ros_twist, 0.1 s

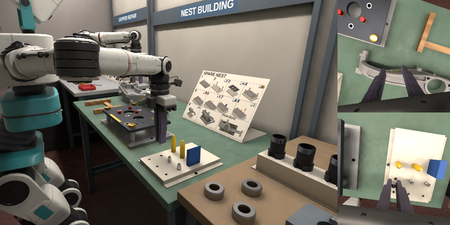R 427 -388 64, 0 0 -100, 6 -100 0, 13. L 581 202 179, 0 0 -100, -48 88 0, 44. Base. Camera 98 -1013 384, 48 83 -30, 87 -50 0

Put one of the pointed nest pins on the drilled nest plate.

right_twist: {linear: {x: 0.042, y: 0.192, z: 0.075}, angular: {x: 0.00, y: 0.00, z: 0.00}}
right_gripper: {position: 0.000}
left_twist: {linear: {x: 0.000, y: 0.000, z: 0.000}, angular: {x: 0.00, y: 0.00, z: 0.00}}
left_gripper: {position: 0.044}
cmd_vel: {linear: {x: 0.000, y: 0.000}, angular: {z: 0.00}}
